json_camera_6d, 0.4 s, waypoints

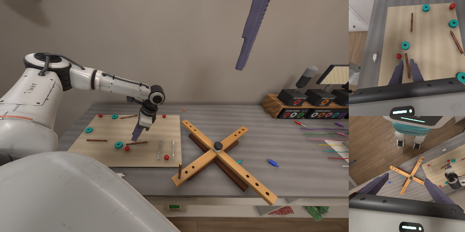R 170 -65 162, 0 76 64, -81 -37 44, 128. L -199 100 584, -50 71 50, -15 -63 76, 24. Base. Head 36 40. Camera 528, 0 -76 -64
{"right": {"position": [0.170, -0.065, 0.162], "rotation": [-0.581, 0.525, -0.623, -0.814, -0.375, 0.444], "gripper": 0.128}, "left": {"position": [-0.199, 0.100, 0.584], "rotation": [-0.854, -0.305, -0.421, -0.147, -0.634, 0.759], "gripper": 0.024}, "base": [0.000, 0.000, 0.000], "head": [0.620, 0.700]}

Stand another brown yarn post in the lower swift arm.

{"right": {"position": [0.170, -0.065, 0.161], "rotation": [-0.581, 0.524, -0.623, -0.814, -0.375, 0.444], "gripper": 0.128}, "left": {"position": [-0.198, 0.103, 0.587], "rotation": [-0.854, -0.305, -0.421, -0.147, -0.634, 0.759], "gripper": 0.024}, "base": [0.000, 0.000, 0.000], "head": [0.620, 0.700]}
